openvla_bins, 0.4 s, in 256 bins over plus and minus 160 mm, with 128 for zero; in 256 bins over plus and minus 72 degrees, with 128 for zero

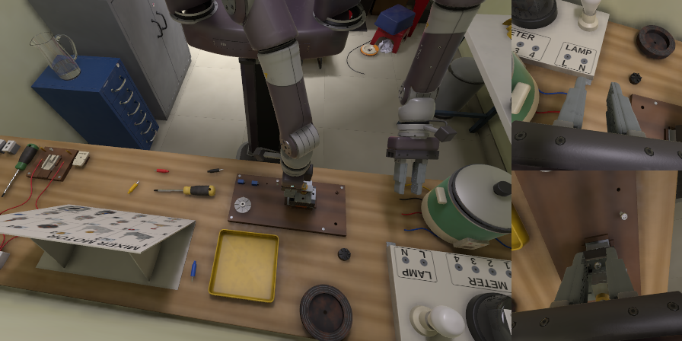R 96 49 711, 3 50 86, 16 -86 49, 26. L 365 43 608, -1 99 15, -100 -2 6, 29. Base. Camera 738, -4 -50 -87

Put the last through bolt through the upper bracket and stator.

119 102 114 130 151 168 70 128 128 128 128 128 128 78 128 128 128
